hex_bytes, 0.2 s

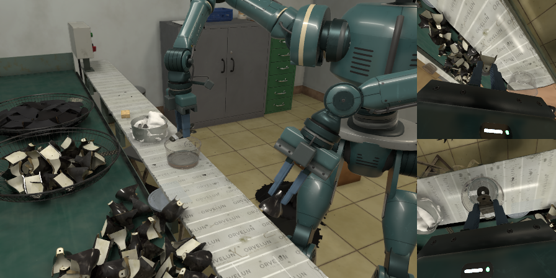R -70 418 946, 5 100 0, 48 -2 -88, 30. L 143 382 568, -46 88 -12, 77 33 -55, 19. Camera 1278, 0 42 91, 100 -1 0

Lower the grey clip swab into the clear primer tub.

7F87C180480D81B82BFFF800800800800800800FED
